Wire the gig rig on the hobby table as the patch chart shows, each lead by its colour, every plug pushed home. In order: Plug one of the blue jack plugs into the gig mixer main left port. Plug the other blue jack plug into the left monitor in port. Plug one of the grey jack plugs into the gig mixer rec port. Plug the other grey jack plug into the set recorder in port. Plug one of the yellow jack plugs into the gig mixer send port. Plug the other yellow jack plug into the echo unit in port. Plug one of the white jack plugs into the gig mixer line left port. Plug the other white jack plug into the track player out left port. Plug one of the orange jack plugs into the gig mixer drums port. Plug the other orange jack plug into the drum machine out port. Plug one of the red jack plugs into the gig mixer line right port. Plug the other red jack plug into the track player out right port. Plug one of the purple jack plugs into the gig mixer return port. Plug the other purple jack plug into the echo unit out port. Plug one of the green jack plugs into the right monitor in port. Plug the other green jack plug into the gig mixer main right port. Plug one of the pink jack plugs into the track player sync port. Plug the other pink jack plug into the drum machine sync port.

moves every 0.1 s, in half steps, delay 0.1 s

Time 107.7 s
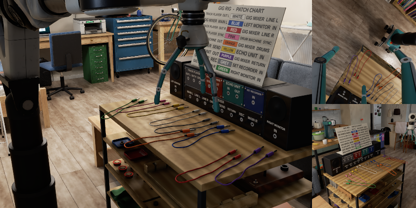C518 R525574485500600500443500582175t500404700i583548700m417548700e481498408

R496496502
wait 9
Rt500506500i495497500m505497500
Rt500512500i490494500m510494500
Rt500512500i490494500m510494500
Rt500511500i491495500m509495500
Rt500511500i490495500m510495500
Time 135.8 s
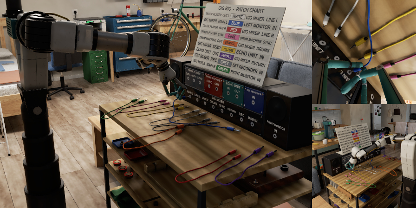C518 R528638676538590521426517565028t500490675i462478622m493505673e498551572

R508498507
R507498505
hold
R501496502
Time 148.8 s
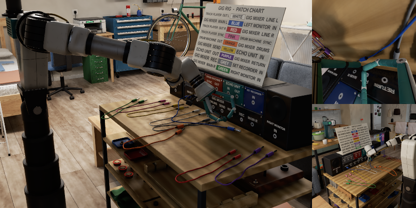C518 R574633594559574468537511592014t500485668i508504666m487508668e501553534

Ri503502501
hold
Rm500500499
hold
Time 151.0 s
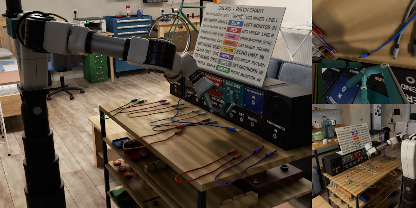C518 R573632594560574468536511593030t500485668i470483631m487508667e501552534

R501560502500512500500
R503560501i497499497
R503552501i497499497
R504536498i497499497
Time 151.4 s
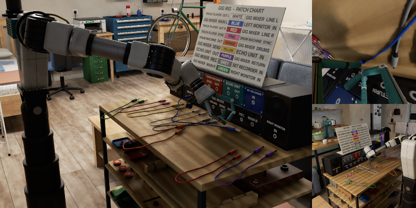C518 R574642594558574465541511591033t500485668i466481627m487508667e500558539

R504522498i497498497
R502512499i498498497
Ri498498497
hold
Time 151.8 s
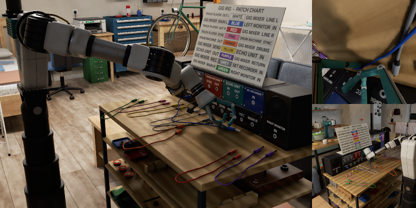C518 R575645594558574465541511591036t500485668i463478623m487508667e500560540

hold
R497496499
R497496499500502500500
hold
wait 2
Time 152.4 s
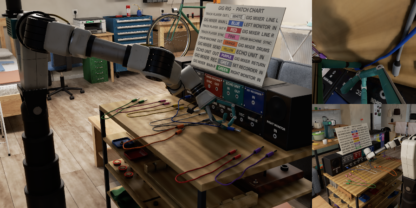C518 R575645594557574464542511590036t500485668i462478622m487508667e500560540

Rt500502502m503498502
hold
Rt500502502
Rt500502502m503498502
Rt500502502
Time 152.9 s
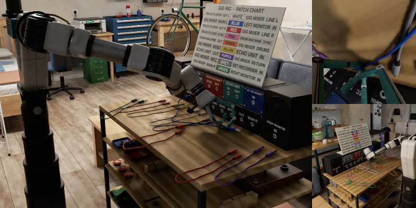C518 R575645594557574464542511590033t500487670i462478622m490506669e500560540

Rt500502502
Rt500502502m502498501
Rt500502502m502497501
Rt500502502
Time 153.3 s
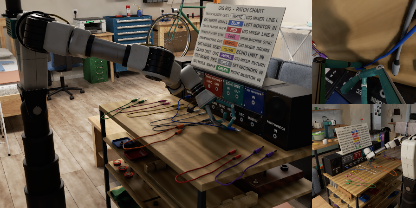C518 R575644594557574464542511590032t500488673i462478622m490506673e500559540

Rt500502502
hold
hold
Rm503496498
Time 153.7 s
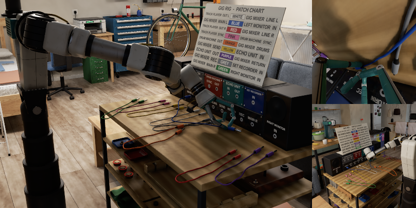C518 R574644594557574464542511590032t500488675i462478622m490507674e500559540

hold
hold
hold
hold
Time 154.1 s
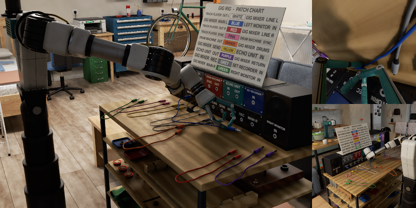C518 R574644594557574464542511590032t500488675i462478622m491506674e500559540

hold
Rt500501500m501498499
Rt500501500m501500500
Rt500499500i501500500m499501500
R500502500t500498500i502501501m498501500
R500498500t500496500m497501499
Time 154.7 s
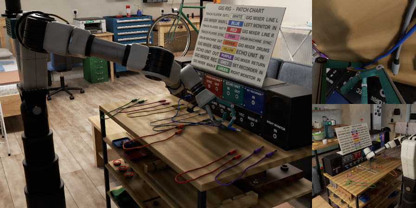C518 R575644594557574464542511590032t500488674i464478623m489508674e500559540

R499492498i504503505m497501499
R499480498t500495497i522513526m496501497e502488495
R497464499t500495495i528516532m497501496e504478491
R494442501t500500495i530517528m500500496e506468486
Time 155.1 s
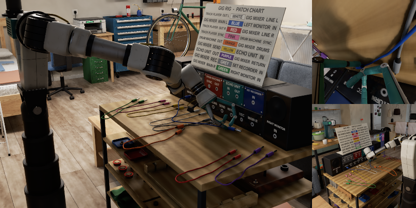C518 R575641594557574464542511590021t500482670i487492651m486509670e500558539

R490432503t500502497i526515519m501499497
R487434502t500503499i519511512
R487448500500500500500t500502499i512508507m501499499
R489466501i506504503
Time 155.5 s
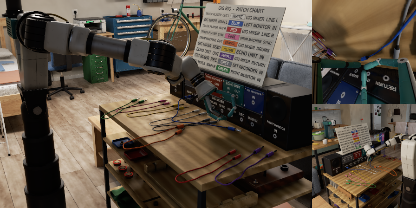C518 R573632594557574465542511590015t500485668i510506667m487508668e501553537

Ri503502501
hold
hold
hold
Ri494496503
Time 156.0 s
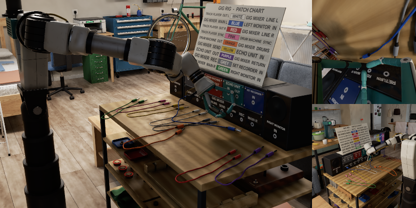C518 R573631594557574465541511590016t500485667i512507667m487507668e501552536

Ri489493493
Ri488493491
Ri488493491
Ri489494490
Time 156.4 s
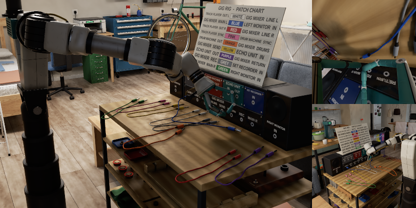C518 R573631594557574465541511590010t500485667i497498659m487507668e501552536

Ri490494490
Ri490494489
Ri491495489
Ri491495490
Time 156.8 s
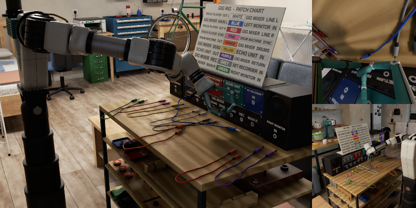C518 R573631594557574465541511590018t500485667i485491646m487507668e501552536

Ri492496491
Ri493496493
Ri493496494
Ri493496494
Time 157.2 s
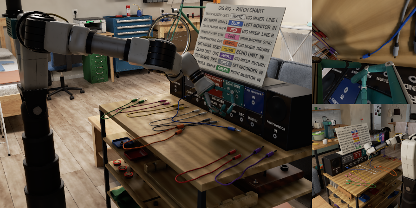C518 R573631594557574465541511590026t500485667i476486636m487507668e501552536

Ri493496494
R496502502500496500500i497498497
R496512502498490501500i497498497
R496528502496484502500i497498497
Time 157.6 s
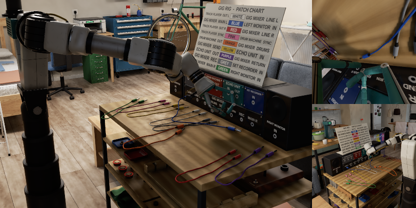C518 R573632594558574466539512591031t500485667i469482630m487507668e501553536

R496544502493476504500
R498552501493474504500i497499497
R501548502495476503500i497499497
R503542501i497498497
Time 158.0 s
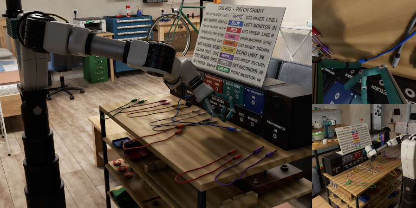C518 R574640594561574471526516595034t500485667i465480626m487507668e500555534

R504534503i498498497e497510504
R504526503500496500500i498498497
R504516503
R502508499i498499498
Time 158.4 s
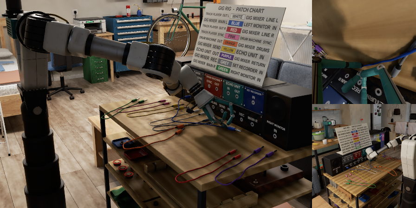C518 R575645595561574472524516596036t500485667i463478623m487507668e500557535

Ri499500499
hold
hold
hold
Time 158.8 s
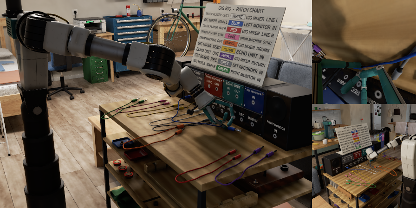C518 R575645595561574473524516596036t500485667i462478622m487507668e500557535

hold
hold
hold
Rt500502502m503498502
hold
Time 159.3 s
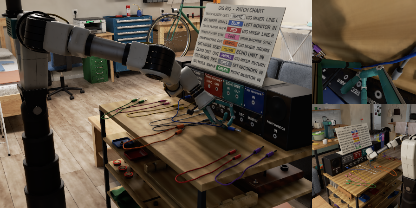C518 R575645595561574473524516596036t500485667i462478622m487507668e500557535

Rt500502502
Rt500502502m503499502
Rt500502502m503499501
Rt500502502m503498501
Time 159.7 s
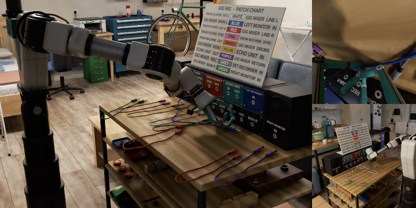C518 R575645595561574473524516596031t500488670i462478622m491505671e500557535

Rt500502502m504497500
Rt500502502m504497499
Rt500502502m504497498
Rt500502502m504497498
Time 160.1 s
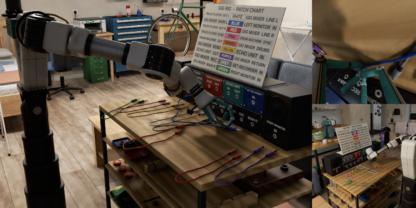C518 R575644595561574473524516596028t500489673i462478622m494504672e500557535

Rt500502502
hold
Rt500502501
hold
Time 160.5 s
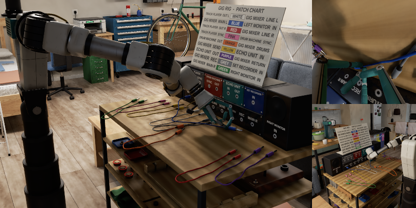C518 R575644595561574473524516596028t500490674i462478622m495505672e500557535

hold
R500502500
R500498500
R497492499
R492486497500496500500t500502500
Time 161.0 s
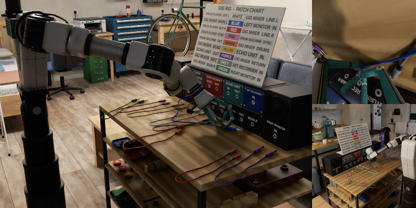C518 R575644595561574473524516596028t500490675i462478622m495505672e500557534

R477484489500486500500
R460484482500476500500t500503499m502496498
R445488476500466500500
R439492473500460500500
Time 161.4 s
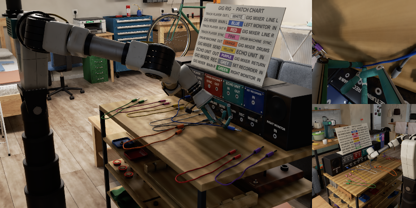C518 R570642593564574479513516598028t500490676i462478622m495505672e499555526

R443500475500462500500
R452506480500468500500
R468508490
R482510496500490500500
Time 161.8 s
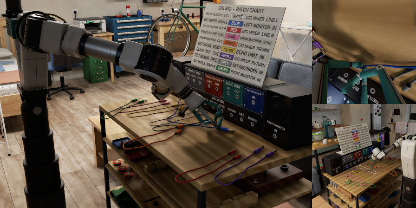C518 R563643590567574491496516599028t500490676i462478622m495505672e496554514

hold
hold
R496500500
hold
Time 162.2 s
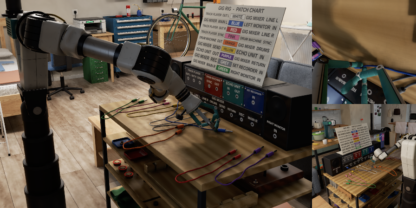C518 R562644590567574493493516599028t500490676i462478622m495505672e496554513

hold
Rt500507490i532518539m502497494
Rt500501489i547527545m497499493
R498496501t500496489i539523531m492501493
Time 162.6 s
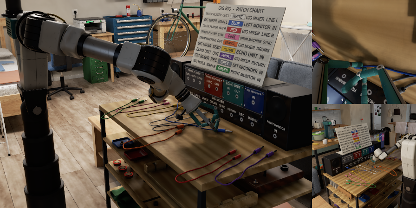C518 R562644590567574493493516598016t500492671i476486646m494506670e496554513

Rt500494494i526516514m491501495
R495502503t500495500i530517514m494502498
R495504503t500498504i531516514m499501502e501498502
R493498504i532517513m501500503e501492497
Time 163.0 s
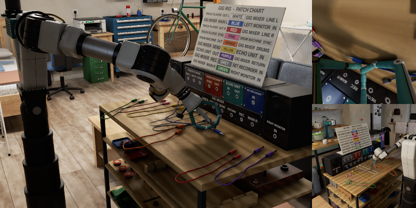C518 R563642589566575493493515599009t500486664i498500660m486507664e496553512

R492492502i531516512
R490478503t500500501i529514511m501500501
R492464502497502499500i525511509
R494456501498506505500
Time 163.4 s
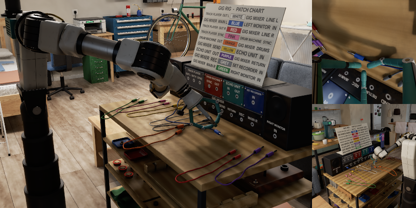C518 R562638590565576494493515599022t500485667i519513670m487507667e496550512

R496456502497510513500i509502503
R497460504498516523500i489494497
R496470505500518531500i481491494
R496480505500520536500i482492494
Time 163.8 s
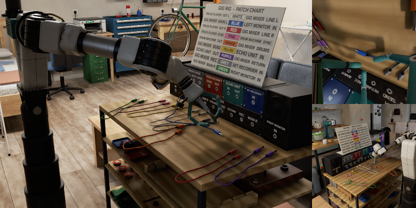C518 R561633590556582488499515599024t500485667i522512671m487507667e497547514

R496484505502520535500
R496486505501516529500i496498499
R495490503501512520500
R496492502499508512500
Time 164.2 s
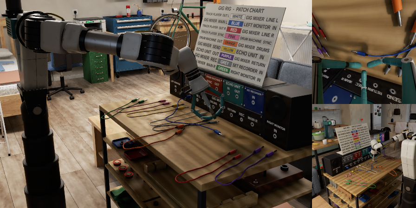C518 R560631590540590484506515599017t500485667i513508668m487507667e499544518

hold
hold
hold
hold
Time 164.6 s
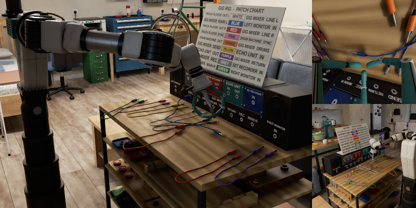C518 R560631590537591483507515599017t500485667i512508668m487507667e499544519

Ri494496503
Ri488493492
Ri488493492
Ri488493491
Ri489494490
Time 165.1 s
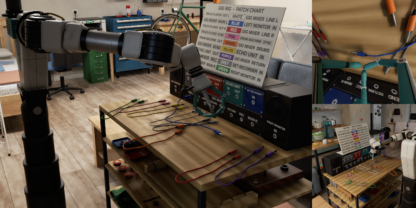C518 R560631590537591483507515599008t500485667i499500661m487507667e499544519

Ri490494490
Ri490494489
Ri491495489
Ri491495489
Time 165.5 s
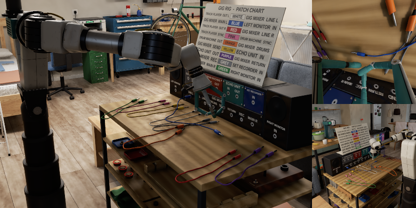C518 R560631590537591483507515599017t500485667i487493649m487507667e499544519

Ri492495491
Ri493496493
Ri493496494
Ri493496494
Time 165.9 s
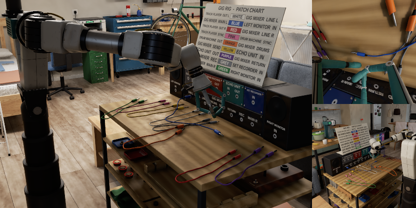C518 R560631590537591483507515599025t500485667i477487637m487507667e499544519

Ri493496494
R496498502500504500500i497498497
R496502502500510500500i497498497
R496506502500520500500i497498497e506500520
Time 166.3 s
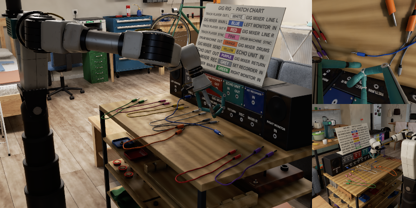C518 R560631590537591483508515599030t500485667i470483631m487507667e499544519

R496510502500530500500
R496514502500538500500i497499497
R496516502500542500500i497499497
R498518501500544500500i497498497
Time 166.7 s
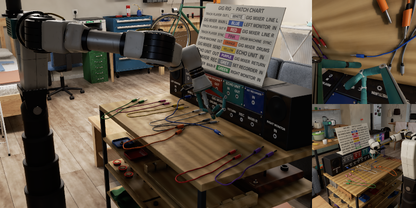C518 R559634589533591476527515595033t500485667i466481627m487507667e501545524

R498516501500546500500i498498497
R498516501500546500500i498498497
R496516502500546500500i498499497
R496516502500544500500
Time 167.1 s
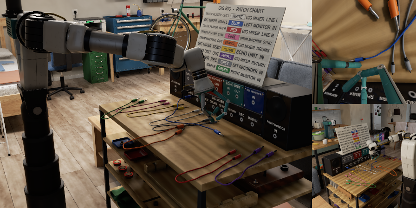C518 R559637589527592470548515587035t500485667i464479624m487507667e501548531

R498516501499544498500
R498518501499540498500
R497522499500532500500e500514531
R498524496500522500500e500512522
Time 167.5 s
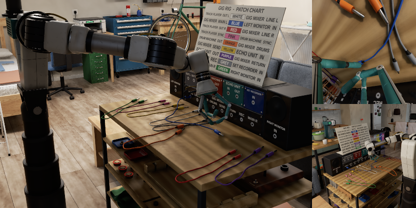C518 R558641589518591464569515571036t500485667i462478622m487507667e502550537

R500526496
R500524496
R500518496
R500510496
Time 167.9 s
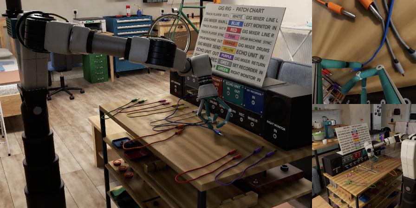C518 R559645588516591463572515568036t500485667i462478622m487507667e502552539

hold
hold
hold
hold
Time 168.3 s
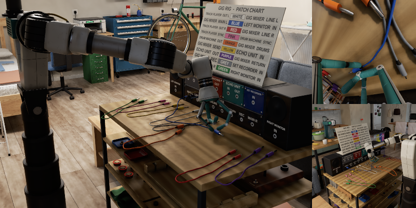C518 R559646587516591463572515568036t500485667i462478622m487507667e501552539

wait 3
Rt500502502m503499502
hold
Rt500502502
Rt500502502m503498502
Rt500502502
